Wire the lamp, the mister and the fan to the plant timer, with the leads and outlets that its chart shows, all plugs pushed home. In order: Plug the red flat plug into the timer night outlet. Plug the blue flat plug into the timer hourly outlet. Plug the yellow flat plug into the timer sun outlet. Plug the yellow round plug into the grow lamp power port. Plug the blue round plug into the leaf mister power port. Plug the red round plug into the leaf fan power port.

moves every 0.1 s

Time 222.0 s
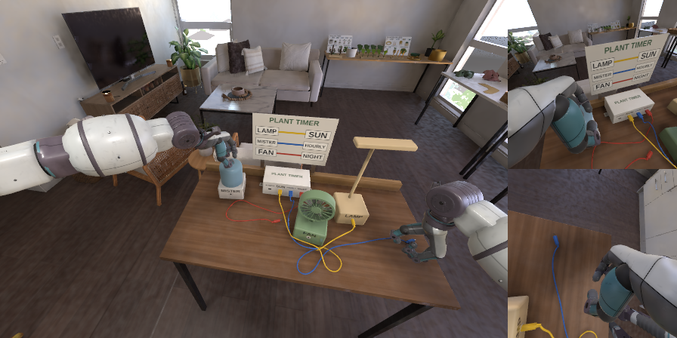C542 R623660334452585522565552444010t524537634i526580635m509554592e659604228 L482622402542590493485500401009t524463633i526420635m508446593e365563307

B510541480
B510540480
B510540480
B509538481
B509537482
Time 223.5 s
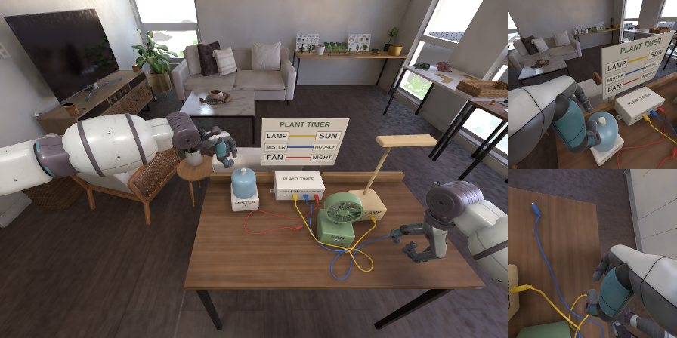C542 R623660334452585522565552444010t524537634i526580635m509554592e658604228 L482622402542590493485500401009t524463633i526420635m508446593e364563308

B501506497
hold
hold
hold
R520504502497504496500
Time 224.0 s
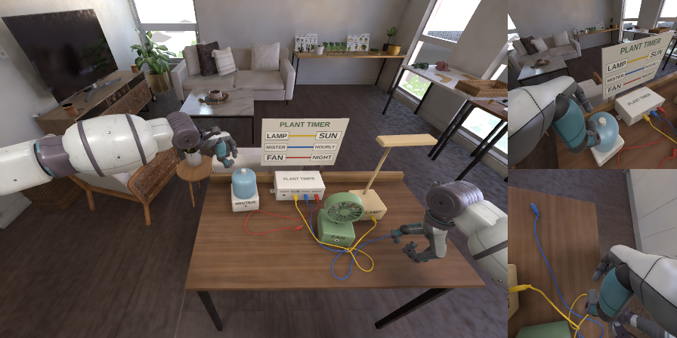C542 R623660334452585522565551444010t524537634i526580635m509554592e657604227 L482622402542590493485500401009t524463633i526420635m508446593e363563308

R539507504495507492500
R548509507493509490500e506486514
R549509507493509489500e508482518
R549508509493509488500e503489520
R548510510493509489500e497500522
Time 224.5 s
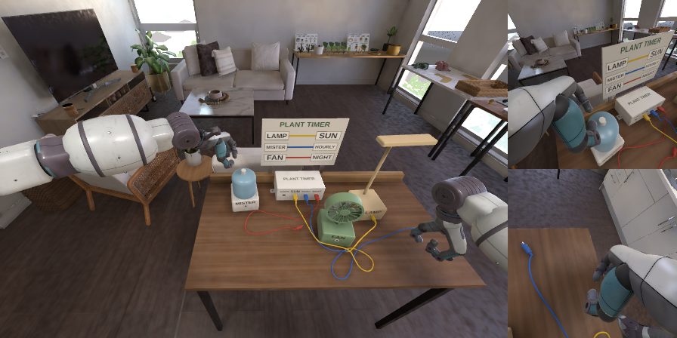C542 R649665338471594517562532428010t524537634i526580635m509554592e659599235 L482623402542590493485500401009t524463633i526420635m508446593e363564308

R547510514494509489500
R546512516493509488500
R544512520493509488500
R543511524494509488500
R539514529494508488500
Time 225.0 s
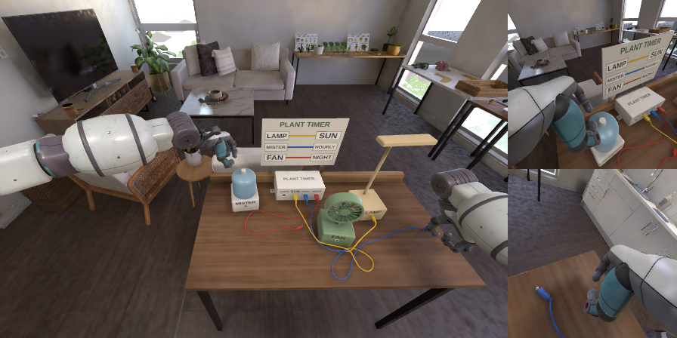C542 R673671347491599508554512416010t524537634i526580635m509554592e653602251 L482622402542590493485500401009t524463633i526420635m508446593e363563308

R532515533494508488500
R518514536494508489500
R505513535495507489500
R493510529496505491500
R487507520498504493500
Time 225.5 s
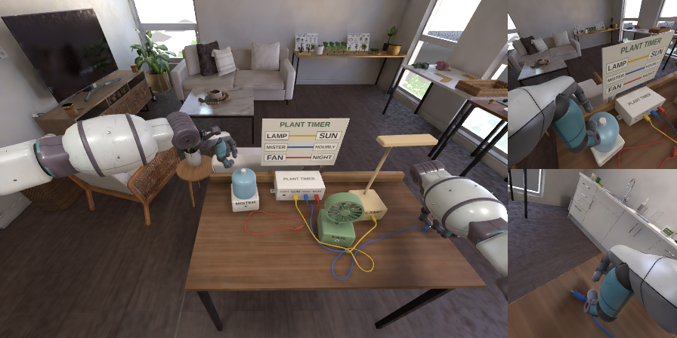C542 R679678362506600498544496410010t524537634i526580635m509554592e638604278 L482622401542590493485500401009t524463633i526420635m508446593e363563308

R490503510499502495500
hold
hold
R500501500
hold
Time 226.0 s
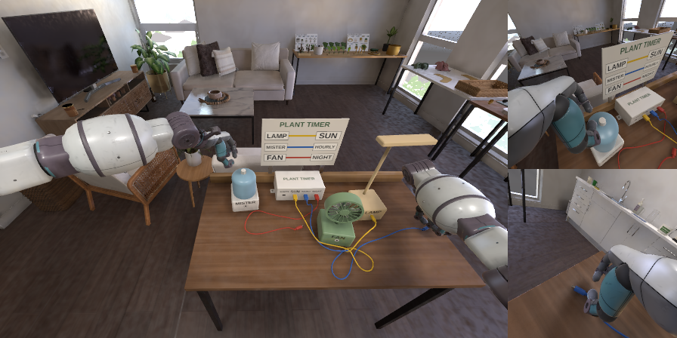C542 R677678364510600498542494410010t524537634i526580635m509554592e635605282 L482622402542590493485500401009t524463633i526420635m508446593e363563308

hold
R499500501
R500500501
hold
hold
hold
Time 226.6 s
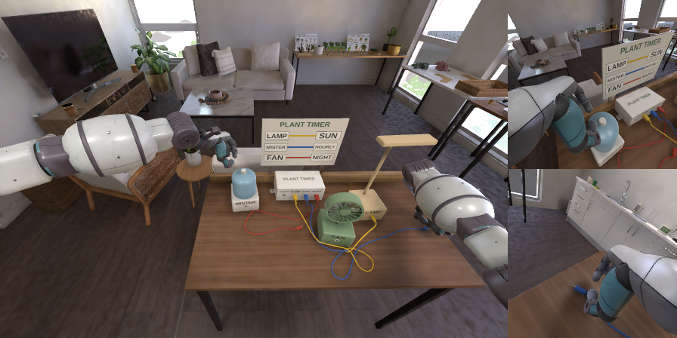C542 R677678364510600498543494410010t524537634i526580635m509554592e635605283 L482622402542590493485500401009t524463633i526420635m508446593e363563308

R503508501500501500500
R506516502500502500500
R506522503500503500500
R503520503
R501515501
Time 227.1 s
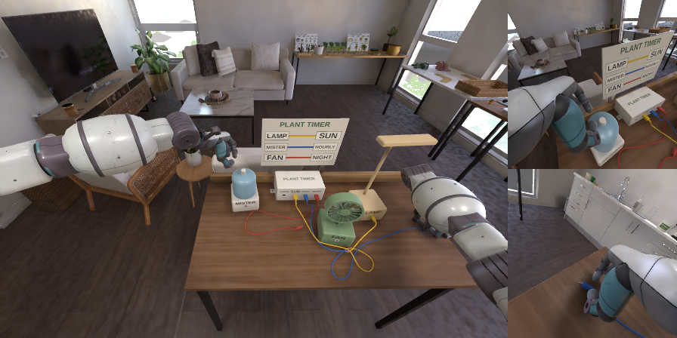C542 R679686365509600497540494408010t524537634i526580635m509554592e630606287 L482622401542590493485500401009t524463633i526420635m508446593e363563308

R500510500e497499503
R500506499
hold
hold
Rt499498501
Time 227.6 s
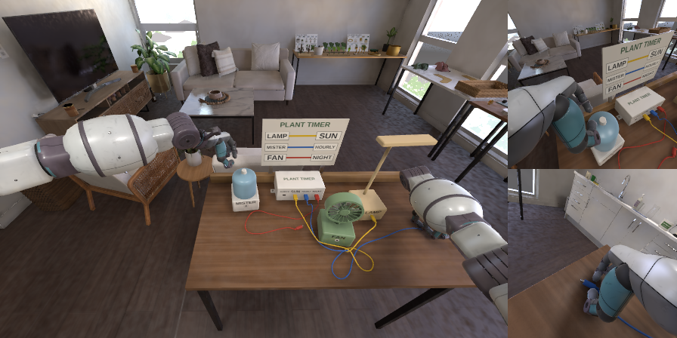C542 R680688366509600498540495408009t525538632i526580635m509554592e630605289 L482623402542590493485500401009t524463633i526420635m508446593e364564309

Rt499499501i500499500
Rt499502501i500496500
hold
Ri501496501
Rt500502502i501496501
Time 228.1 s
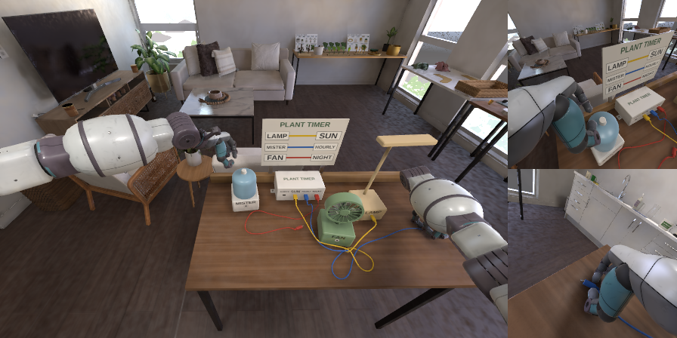C542 R680688366509600498540495408006t524539632i527576635m509554592e630605288 L482622402542590493485500401009t524463633i526420635m508446593e364564309

Rt500502501i501496500
Rt500503501i500495500
Rt500503501i500495500
Rt500503501i500496500
Rt500502500i500498499
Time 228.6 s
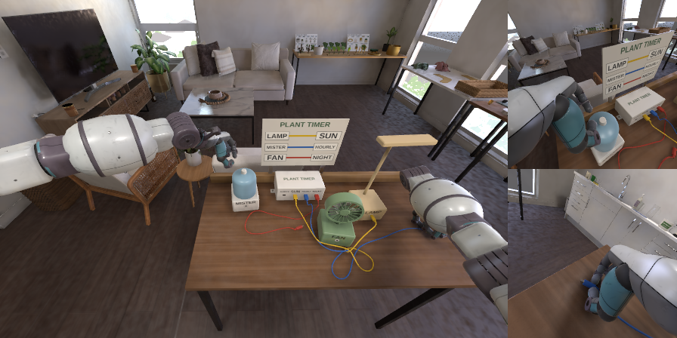C542 R680687366509600498540495408001t524541633i527570635m509554592e630605288 L482622402542590493485500401009t524463633i526420635m508446593e364564309

Rt501509496i502492495m500500497
Rt502516493i503486491m500499496
Rt502517492i503484490m500500496
Rt502517493i503484491m500500496
Rt503517493m500500496
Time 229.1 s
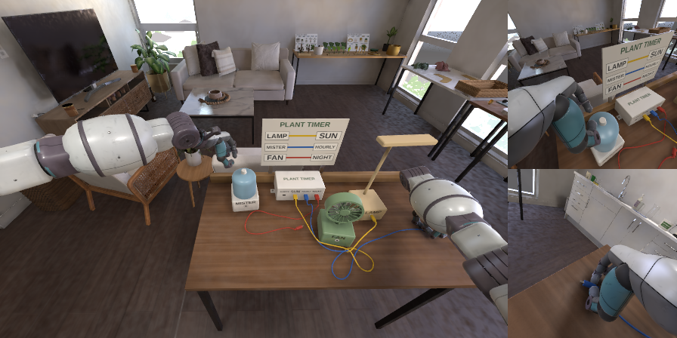C542 R680688366509600498540494408000t524543631i529568634m509554588e630605288 L482622402542590493485500401009t524463633i526420635m508446593e364563308

Ri502484491m500500496
Rm500500496
R500503499
R501500499m500500496
R501495499
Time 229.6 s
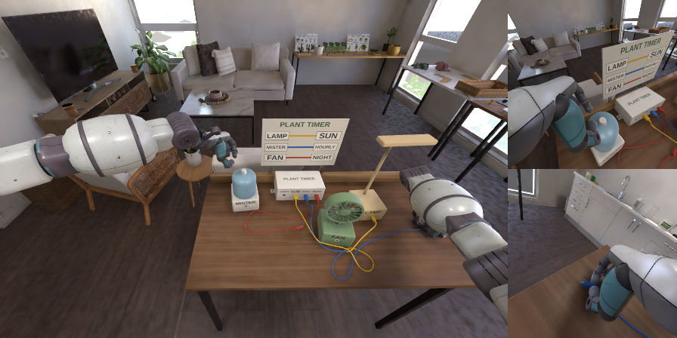C542 R680688365509600498540494408000t524544632i529568634m509554582e630605288 L482622402542590493485500401009t524463633i526420635m508446593e363563308

R501489499
R498483498m500501498
R490481487501498502500
R481481474502495505500e533502453
R471483465503491508500e541497441
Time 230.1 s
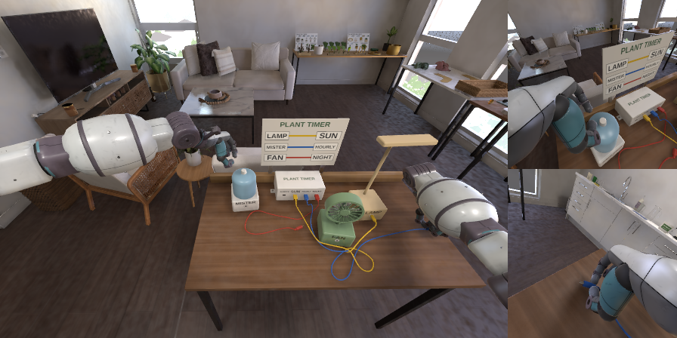C542 R676679360507600500543497410000t524544632i529568635m509555578e639606276 L482622401542590493485500401009t524463633i526420635m508446593e363563308

R463484463504487511500e538493440
R456488464505486512500e530494444
R453490468505486513500e524494450
R451493471505485513500e519493457
R451495473505485513500e516492462
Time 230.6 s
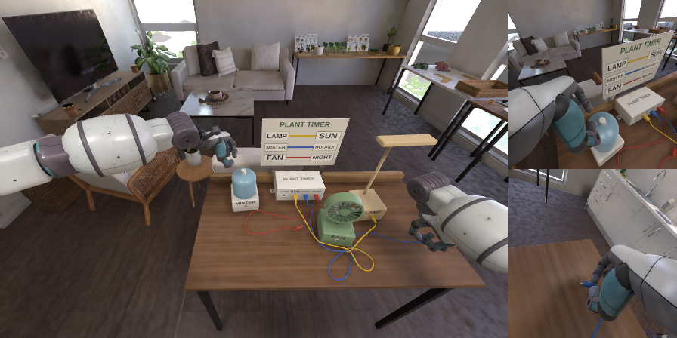C542 R653673344489599509563514424000t523544632i529568635m509555578e654602249 L482622401542590493485500401009t524463633i526420635m508446593e363564308

R450494475505486513500
R449496476504486514500t504517491
R447497479505485514500
R447497483505485513500
R446498485505485513500
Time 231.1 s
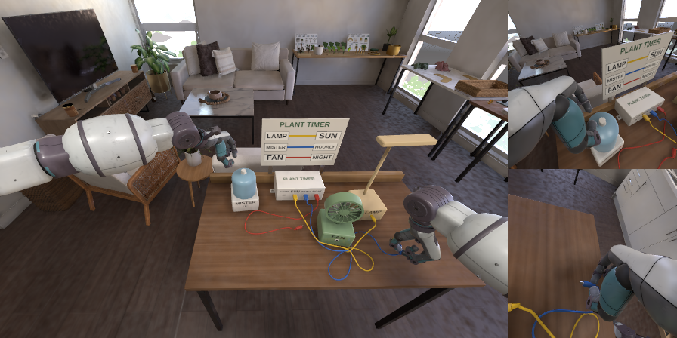C542 R625670333466593513575535444000t524544632i529568635m509555578e659599235 L482622402542590493485500401009t524463633i526420635m508446593e363563308

R445498487505485513500e503498488
R445499489506485513500
R445499492506485512500
R444500494506485512500
R443500497506485513500
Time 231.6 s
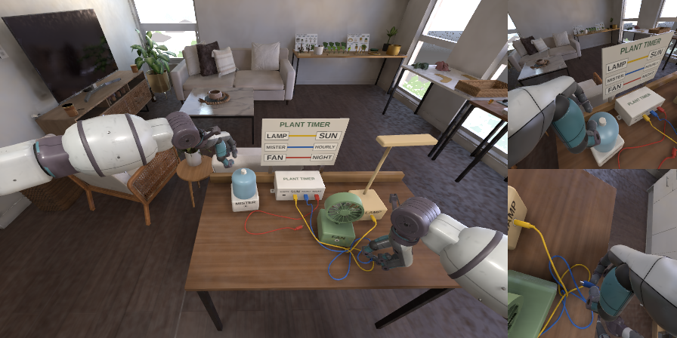C542 R596669328445583509578555470000t524544632i529568635m509555578e658602231 L482622402542590493485500401009t524463633i526420635m508446593e363563308

R443501499506485513500
R443501501506486512500
R444501502505487511500
R443501504504489509500
R443501506503494505500t505517491e475529521
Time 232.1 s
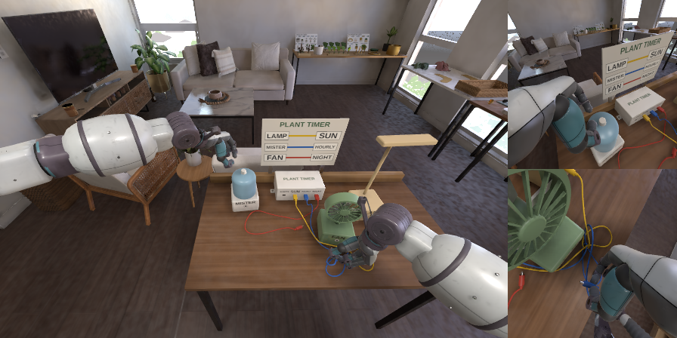C542 R566669328429571501570571493000t524544632i529568635m509555578e650614234 L482622402542590493485500401009t524463633i526420635m508446593e363563308

R442502507e470531526
R443501509500500501500
R447501510500500501500
R466502506t503518491i503482489
R487501502
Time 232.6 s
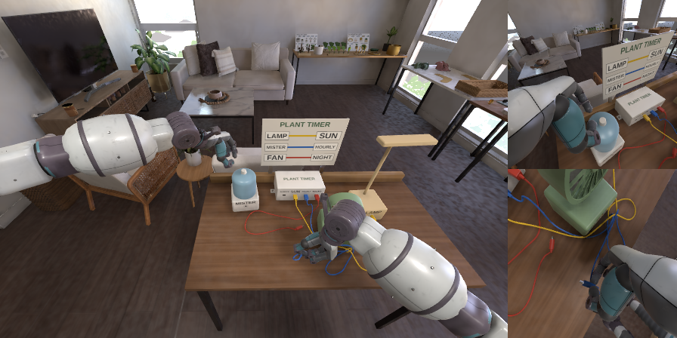C542 R540670331428569500569572495000t524544632i528568635m509555578e634628247 L482622401542590493485500401009t524463633i526420635m508446593e364563308

hold
hold
hold
hold
R477502506 L501506504
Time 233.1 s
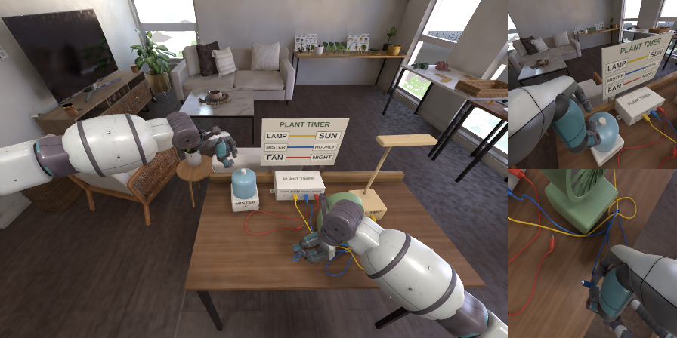C542 R539670332428569501569572495000t524544632i527568635m509555578e634628247 L482622402542590493485500401009t524463633i526420635m508446593e363563308

R455503511 L503511507
R442505515 L503515508
R443505517e456519533 L502515509
R445506518e456515533 L503514508
R448506520e455513531 L504513506
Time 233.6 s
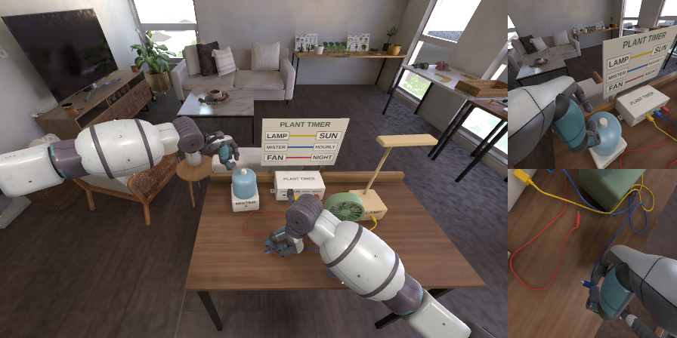C542 R514672339428569500569572495000t524544632i527568635m509555578e613638262 L484629405542590493485500401009t524463633i526420635m508446593e367567311

R451508525e454510531 L504512504
R456509531e457506531 L502511504
R467509535e465501528 L500510503500499501500
R480509532e475498522 L500510502
R492504521
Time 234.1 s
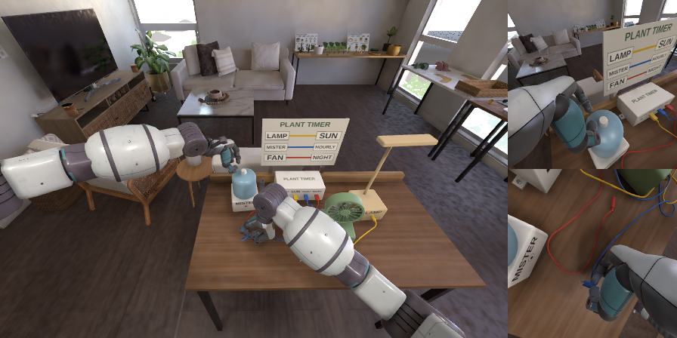C542 R494677354428569500569572495000t524544632i527568635m509555578e593641277 L485634407542591493485499401009t524463633i526420635m508446593e369569312

hold
hold
hold
R500500500
hold
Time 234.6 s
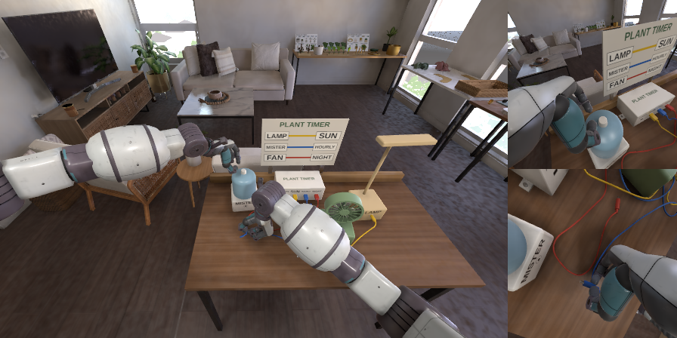C542 R493677357428569501569572495000t524544632i527568635m509555578e592641279 L485634408542591493485500401009t524463633i526420635m508446593e369569312

hold
L500500501
hold
hold
hold
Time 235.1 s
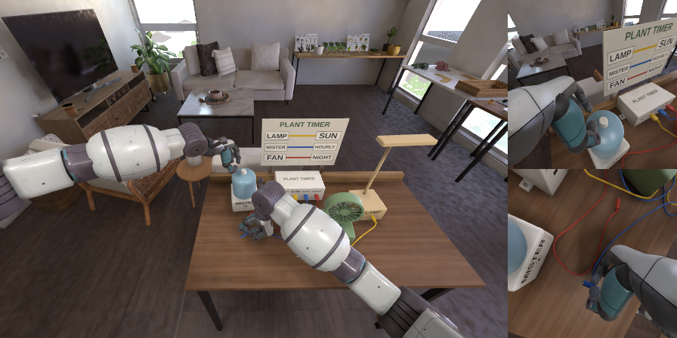C542 R493677357428569501569572495000t524544632i527568635m509555578e592641278 L485635408542591493485499401009t524463633i526420635m508446593e369569312

R500502512 L502506499i500502500
R500503525 L503511499501500500500t500497500i500505500
R500504532 L502515500
R501504532501499499500 L500515501t500496500i500505500
R500504531 L501515500500501499500t500497500i500503500
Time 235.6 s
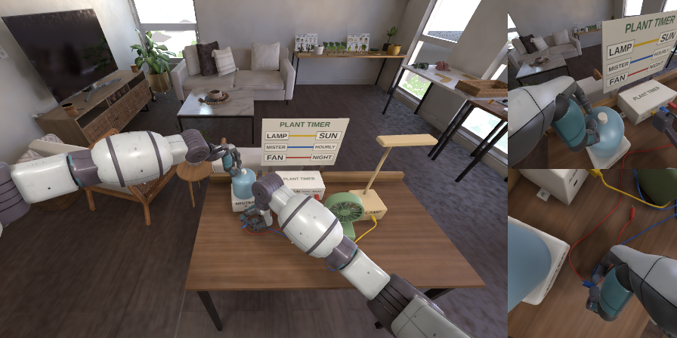C542 R493679369428569500569572496000t524544632i527568635m509555578e588638284 L486641407542591494485500401003t524459633i527426636m508446593e370572312

R499502530e491490518 L502514499t500497500
R500501524 L502513498500500500500t500500499i500502499m500500499
R500501517 L502517498t501497499i501505497m500500497
R500502510 L502517498t501494498i502509496m500501496
Lt501490497i502512495m500500496
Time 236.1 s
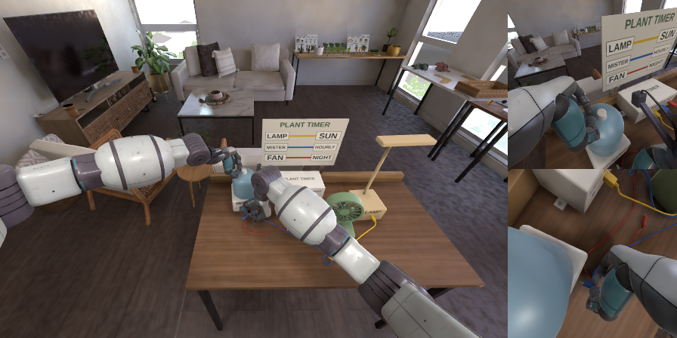C541 R493680380428569500569572496000t524544632i527568635m509555578e584635292 L486643408543590494485501401000t526454628i528434630m508446590e371574313

R501500503 Lt500490498m500500496
Lt500494500i500503500m501500496
Lt500496502i500501502m501500496
Lt500498502i500499502m500500496
R501499503 Lt499500503i499497503m500500496
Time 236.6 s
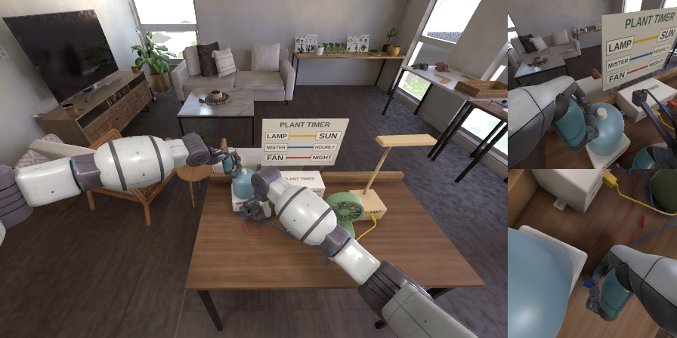C541 R493680379428570500569572496000t524544632i527568635m509555578e584635292 L486643408543590494485501401000t526452628i529435630m509446583e371574313

R502498505 Lt499502504i499495504m500500496
R503498505 Lt499503504m500499497
Lt499504504i499495504m500499499
Li499495504m500500502
Lm500500503
